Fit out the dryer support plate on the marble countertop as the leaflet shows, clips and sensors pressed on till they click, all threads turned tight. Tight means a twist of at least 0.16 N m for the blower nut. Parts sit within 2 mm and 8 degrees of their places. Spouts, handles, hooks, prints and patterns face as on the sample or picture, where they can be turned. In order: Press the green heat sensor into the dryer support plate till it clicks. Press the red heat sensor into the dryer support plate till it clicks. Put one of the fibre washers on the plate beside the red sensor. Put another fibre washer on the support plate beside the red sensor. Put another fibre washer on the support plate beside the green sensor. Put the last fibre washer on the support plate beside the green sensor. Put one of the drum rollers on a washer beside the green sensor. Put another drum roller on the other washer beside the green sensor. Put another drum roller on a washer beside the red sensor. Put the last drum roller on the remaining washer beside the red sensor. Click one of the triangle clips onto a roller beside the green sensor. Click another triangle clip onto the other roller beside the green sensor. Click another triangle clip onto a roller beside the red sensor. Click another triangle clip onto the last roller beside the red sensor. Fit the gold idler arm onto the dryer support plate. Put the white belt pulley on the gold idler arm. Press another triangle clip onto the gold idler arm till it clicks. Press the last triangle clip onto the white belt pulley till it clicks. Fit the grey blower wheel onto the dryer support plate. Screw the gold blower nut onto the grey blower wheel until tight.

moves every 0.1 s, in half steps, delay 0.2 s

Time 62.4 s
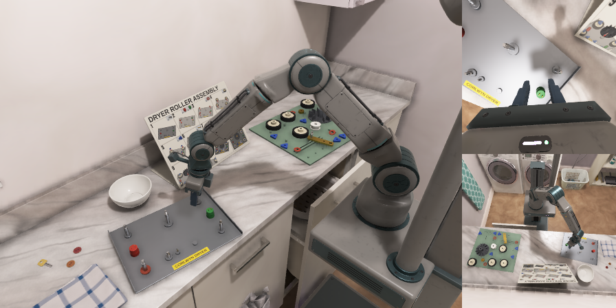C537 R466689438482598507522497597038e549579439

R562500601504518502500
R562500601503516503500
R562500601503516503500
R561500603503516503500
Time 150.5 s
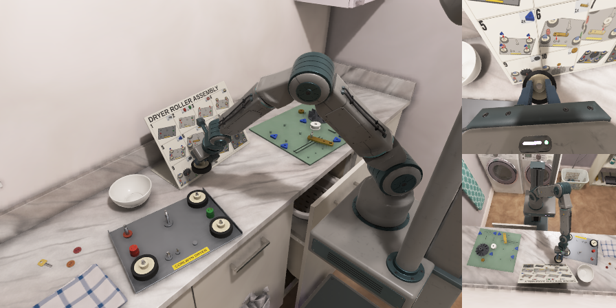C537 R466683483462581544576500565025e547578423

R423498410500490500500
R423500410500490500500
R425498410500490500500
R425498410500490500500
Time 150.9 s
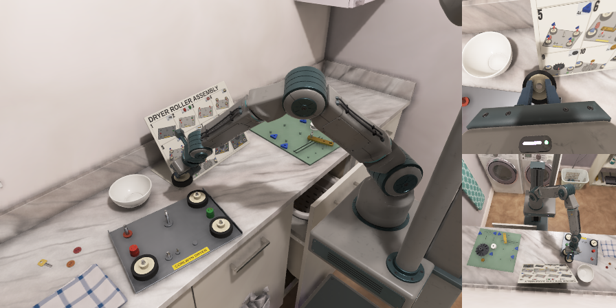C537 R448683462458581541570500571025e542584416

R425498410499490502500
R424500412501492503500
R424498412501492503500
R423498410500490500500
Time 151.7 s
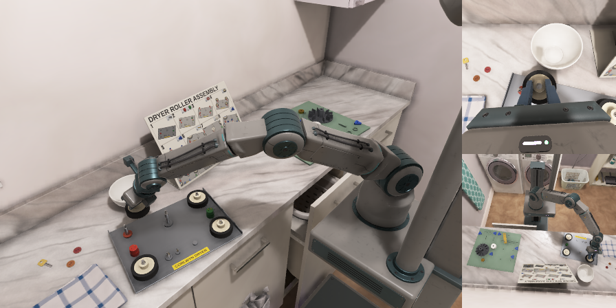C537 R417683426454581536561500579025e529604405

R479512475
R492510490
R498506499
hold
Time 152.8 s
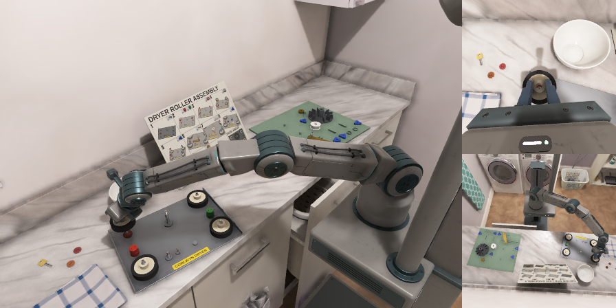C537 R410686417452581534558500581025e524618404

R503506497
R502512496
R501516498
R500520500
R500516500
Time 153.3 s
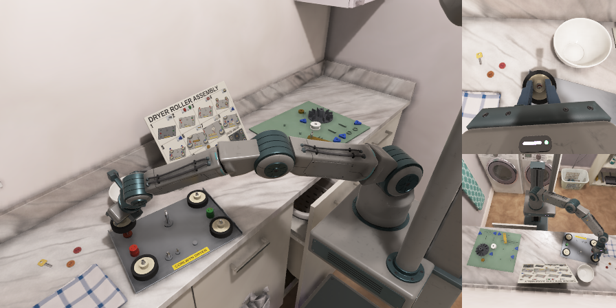C537 R410687417452581534558500582025e524618403

R503510499
hold
R500502500
hold
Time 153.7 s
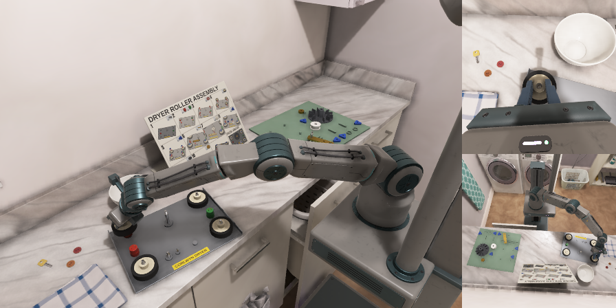C537 R410690416452581534558500581025e523620403

R500502500
R500512500
R500524500
R500530500
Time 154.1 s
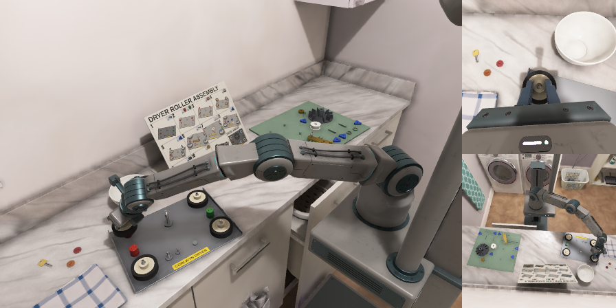C537 R410691416452581534558500581025e523620403

R500528500
R500518500
R500512500500500500510
R500506500500500500509
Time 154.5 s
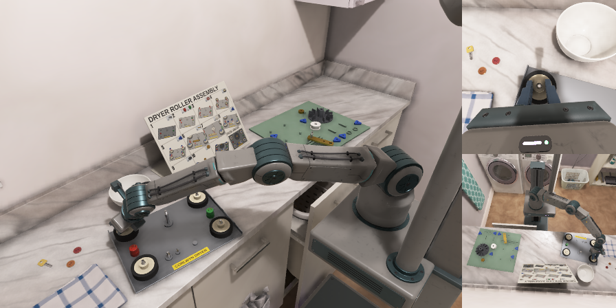C537 R410696416452581534558500581025e523623403

hold
hold
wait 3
R503478503
R509458509
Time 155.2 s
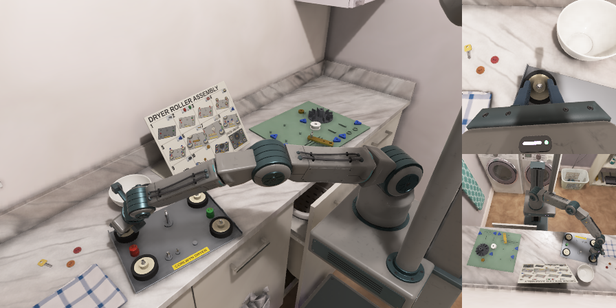C537 R410698416452581534558500581034e522624402

R535454529497500497500
R563466551494502493503
R580480570493502490500
R588492576493502490500
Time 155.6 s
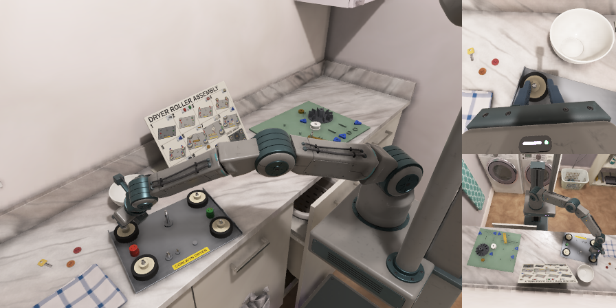C537 R414691420453582533558500581034e524616403

R590500577493502490500
R591502575493502490500
R591502575492502490500
R588502576492502490503
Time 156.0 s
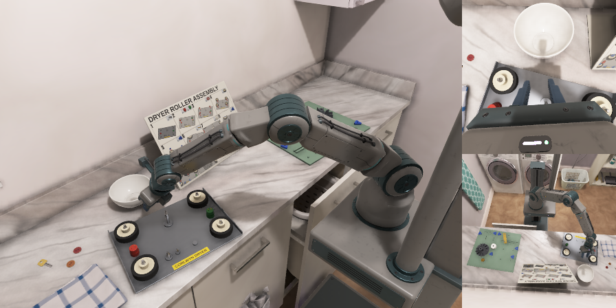C537 R432689435459586530559501581037e532598410

R588500576493502490500
R589500574493502490500
R589500574493502490500
R588500576493502490500
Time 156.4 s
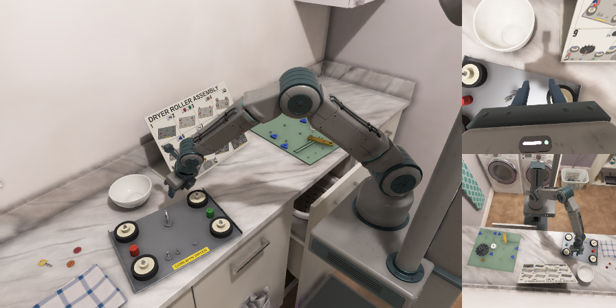C537 R450690450465590526560501580040e540586420

R588500576493502490500
R589500574493502490503
R589500574492502490500
R588500576492502490500
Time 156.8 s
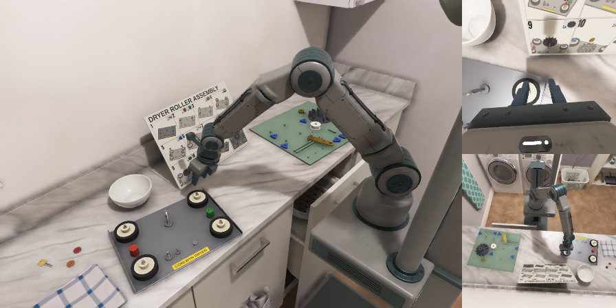C537 R468689465470593522561501579041e549578432

R588500576493502490500
R589500574493502490500
R589500574493502490500
R588500576493504490500
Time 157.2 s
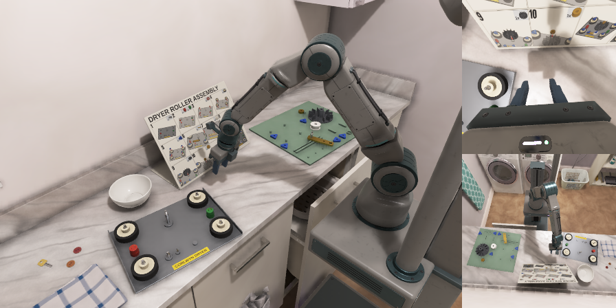C537 R486690481477596517562501578043e558573444

R587500575493502490500
R587500573493502492500e547494555
R589502574493502492500
R588500576493502490500
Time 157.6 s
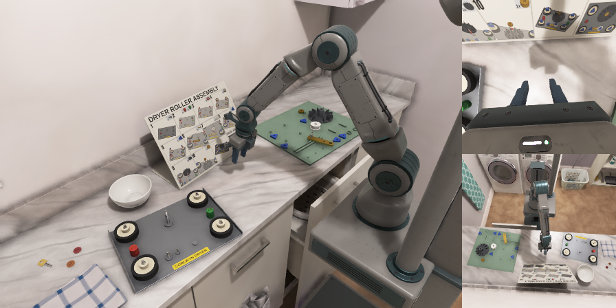C537 R504689496483598513563501577043e567570454

R587500573493502490500
R587500573493502490500
R589500574493502490500
R589500574493502490500
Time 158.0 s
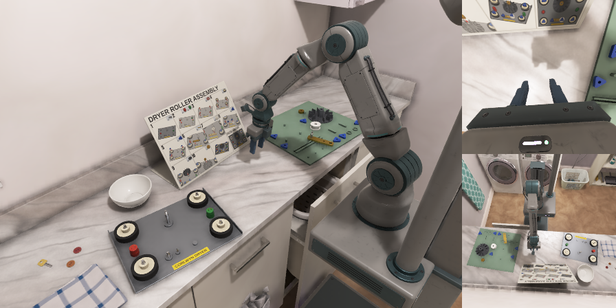C537 R522689511489599508564501576043e576570463

R587500573493502490500
R587500575493502490500
R586510572493502490500
R578524565493502492500
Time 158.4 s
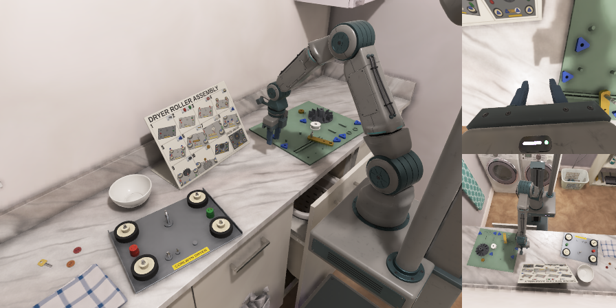C537 R540689526495600504565500576043e583572471

R552538544
R525544522499502497500
R505536504
R500520500
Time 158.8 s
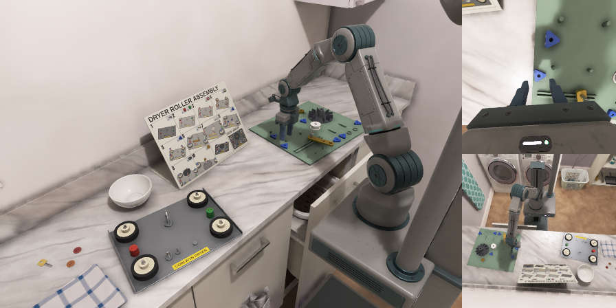C537 R554695538500600499566501575043e587576480

R500508500
hold
hold
hold
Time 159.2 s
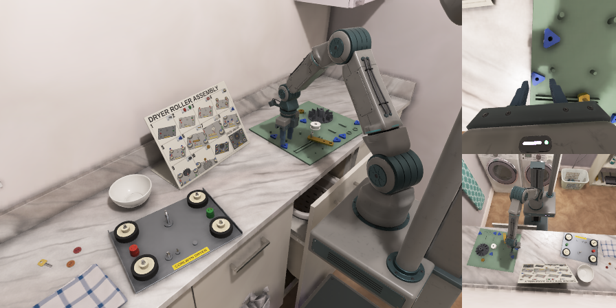C537 R554699538500600500567500575043e586579483

hold
R500512500
R497522501
R498528499
R498524499
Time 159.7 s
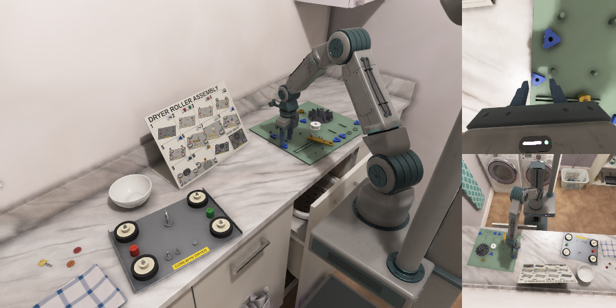C537 R554700538500600500567500575043e586579483

R500518500500498500500
R500512500
hold
hold
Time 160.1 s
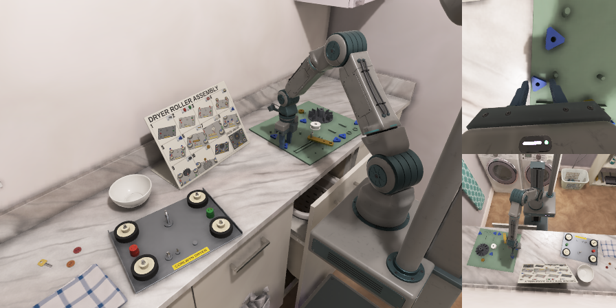C537 R553705538500600500566500575043e585582485

hold
R500500500500500500460
R500500500500500500460
R500500500500500500468
hold
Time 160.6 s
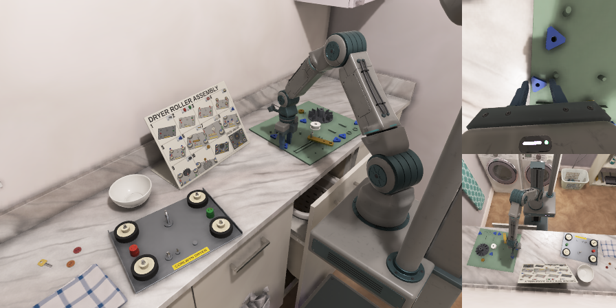C537 R554705538500600500566500575031e585582486

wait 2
R500478500
R498454499
R491430491500498500500
R481422480500494500500
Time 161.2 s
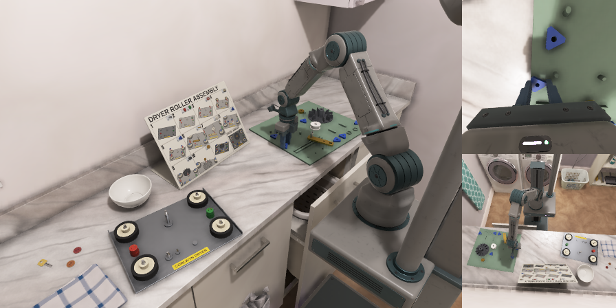C537 R553704538500600500566500575030e585582485

R456440458500482500500
R434470437500472500500
R420492426498466499500
R418498425498464499500
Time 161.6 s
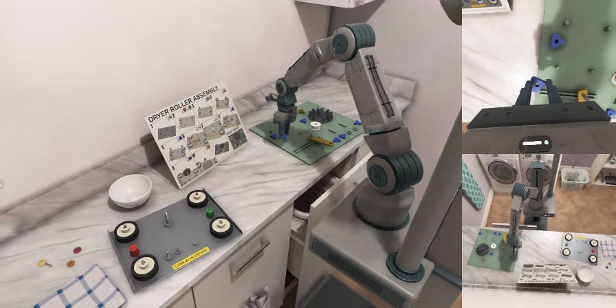C537 R551691536500600500564500577030e586574477

R419500423500464500500
R420500421499464502500
R418500420499466502500
R417500422500466500500
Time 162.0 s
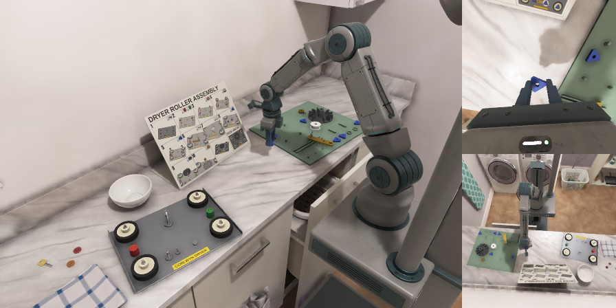C537 R533689519501600500541500591030e580573471

R417500422500466500500
R417500422500466500500
R419500423500466500500
R420502421499464502500
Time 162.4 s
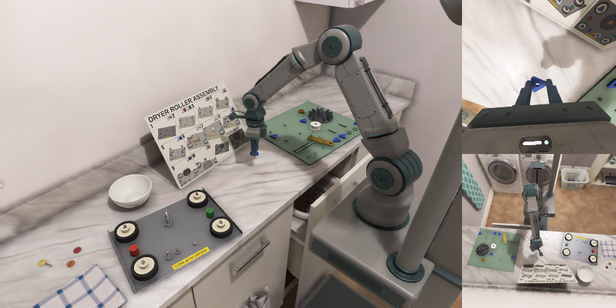C537 R516689502500600500517500599030e573573467

R419500423499464502500
R417500422500466500500
R417500422500466500500
R418500420500466500500
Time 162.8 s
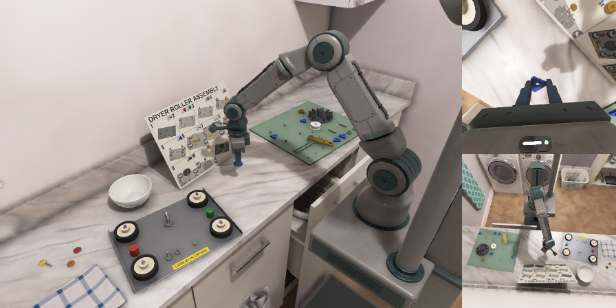C537 R499689486500600500492500600030e565576463

R420500421500466500500
R419500423500466500500
R419500423499464502500
R421500427499466502500
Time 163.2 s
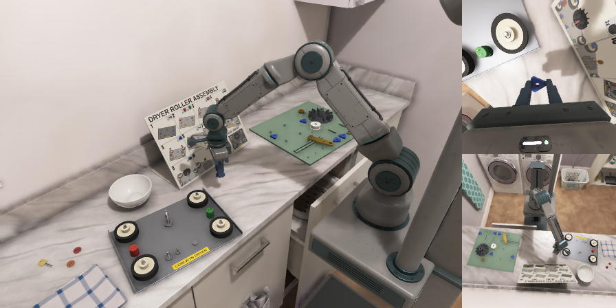C537 R482689470500600500469500595030e555581459

R437504440500474500500
R457510458500482500500
R479512479
R493510492
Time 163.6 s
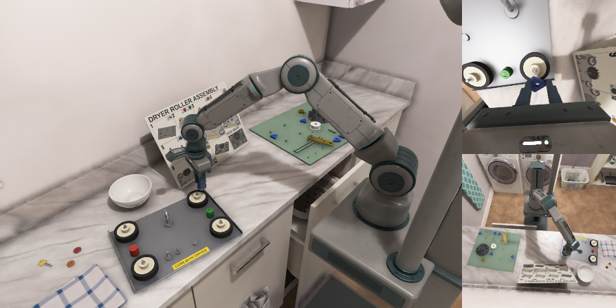C537 R467690456500600500448501585030e545589454

hold
R500504500
hold
hold
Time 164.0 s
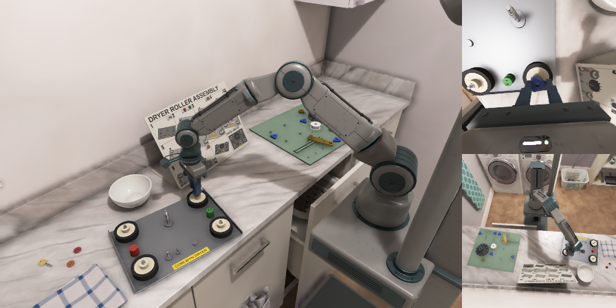C537 R464692453500600499445501583030e542591453

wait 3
R501502503500498500500
R501504503501498498500
R501508503
R500510500
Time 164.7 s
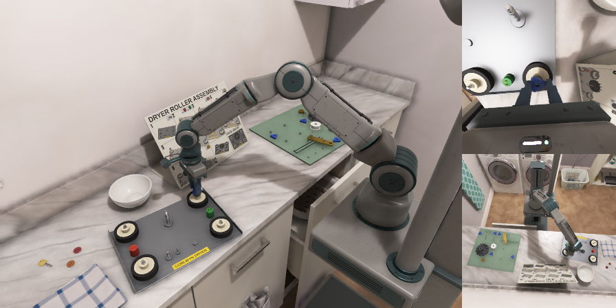C537 R464692453500600500444501583030e542591453

R500508500
hold
hold
hold
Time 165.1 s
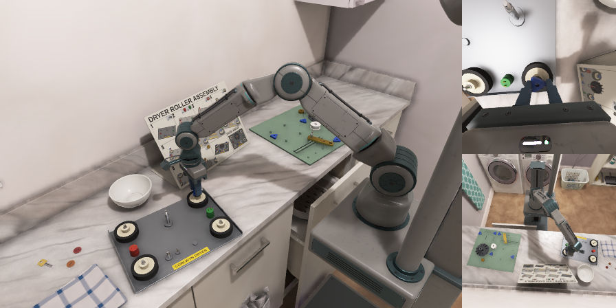C537 R464694453501600500444501583030e541592453

R502506501
R502512501
R500518500
R500518500
R500522500
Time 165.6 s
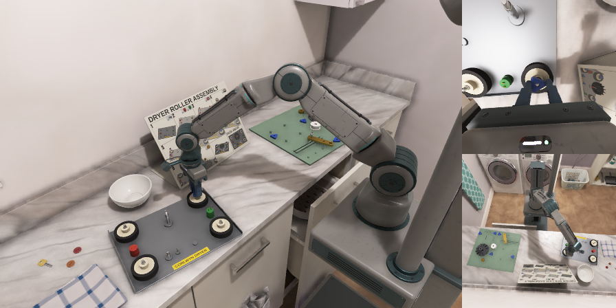C537 R464695453501600500444501583030e541593453

R500528500
R500532500
R500534500
R500534500
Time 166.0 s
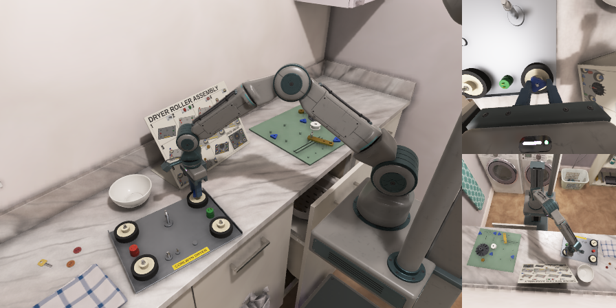C537 R464695453500600500444500583030e541593453

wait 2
R499522502
R499510502
R499502502
R500496500
R500494500
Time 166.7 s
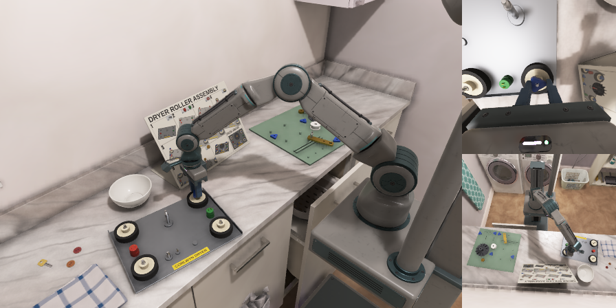C537 R464696453501600500444500583030e541593453

hold
hold
R500496500500500500510
R501494503
R505478504e508494510
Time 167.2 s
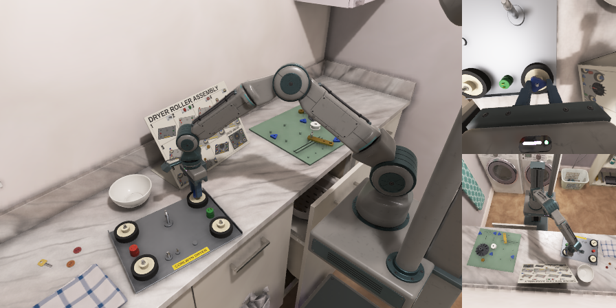C537 R464696453501600500444500583030e541593453

R510464511498502499500e518484513
R532466541498506499500
R554480569500508500500
R569494589500510500500
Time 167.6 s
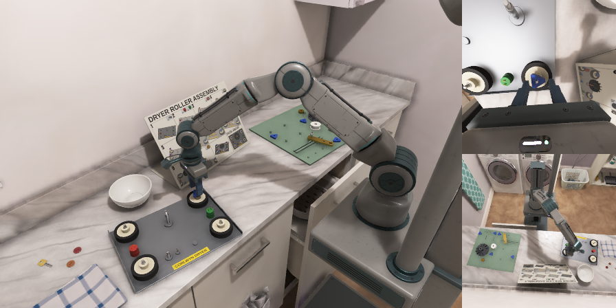C537 R465692454500600500444500583040e543591454

R572498592500510500500
R572500592500512500500
R571502590501512498503
R570502592499512497500
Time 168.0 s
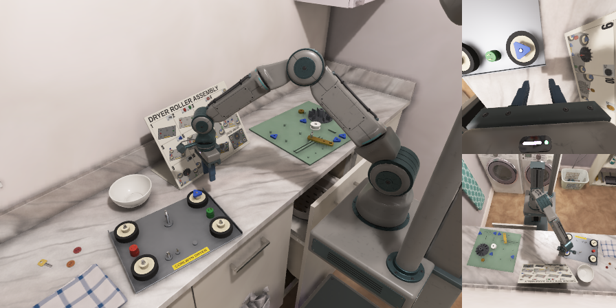C537 R477689470500600500450500586040e553584461

R570500592498510499500
R572500592500510500500
R571500590500510500500
R571500590500510500500
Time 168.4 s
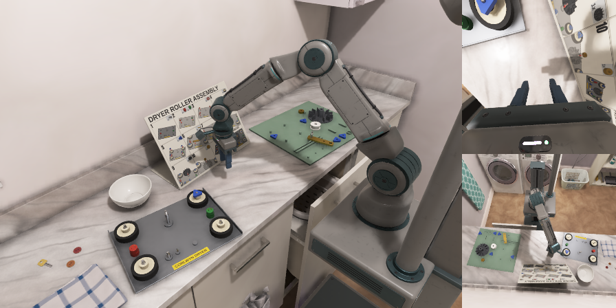C537 R491689489501600500457501590043e562581468

R570500592500512500500
R570500592500512500500
R568500591500510500500
R570500592500510500500
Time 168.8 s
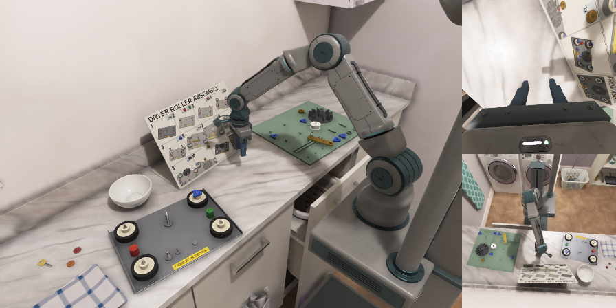C537 R506689507500600500464500593043e571580474

R570500592501512498500
R570500592501512498500
R568500591500510500500
R570500592500510500500
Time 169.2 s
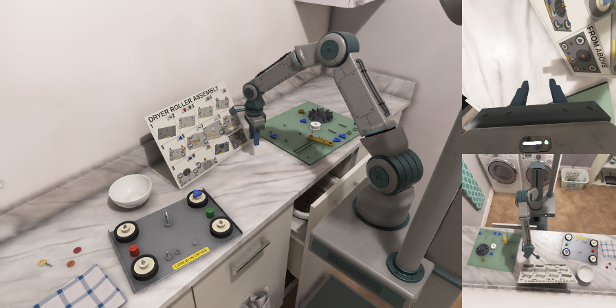C537 R520689526500600500471501596043e578581481

R571502590500510500500
R567512588500510500500
R561526579500510500500
R539540553
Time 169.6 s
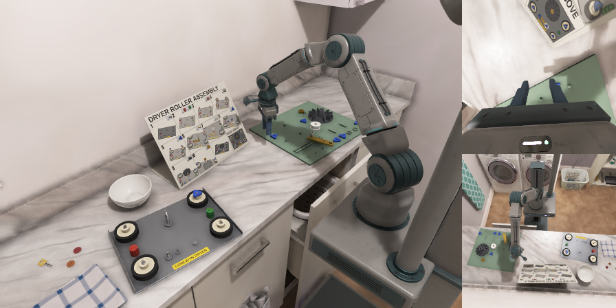C537 R535689545500600499478501598043e585585489

R518546524
R505536504
R502522501
R500508500
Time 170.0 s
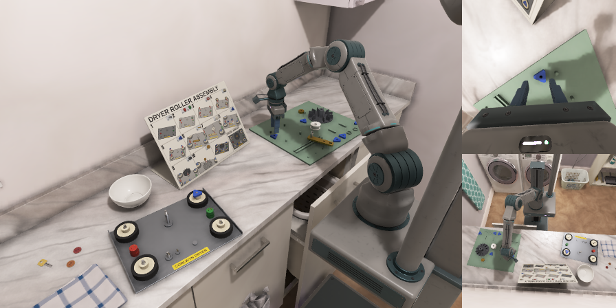C537 R543696556500600499482501598043e588592496

hold
hold
hold
hold
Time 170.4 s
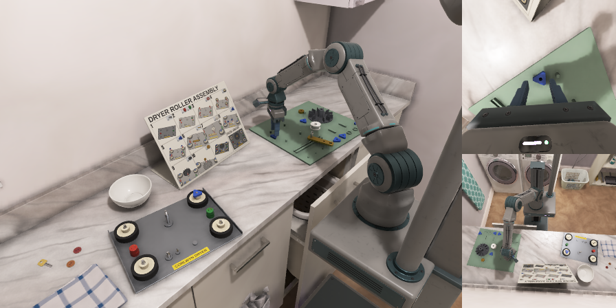C537 R544699556500600499482501598043e588593496

R498512499500502500500
R497524501
R497528501
R499524502
R500516500
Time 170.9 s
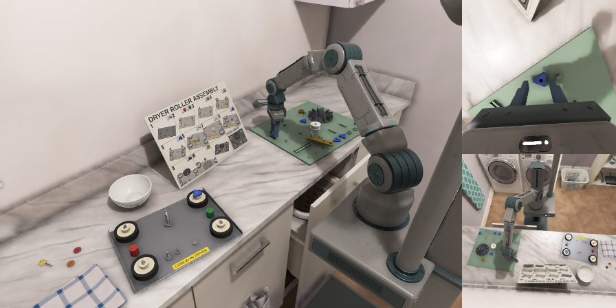C537 R543700556500600499483501599043e587594497

R500512500
R500506500
hold
hold
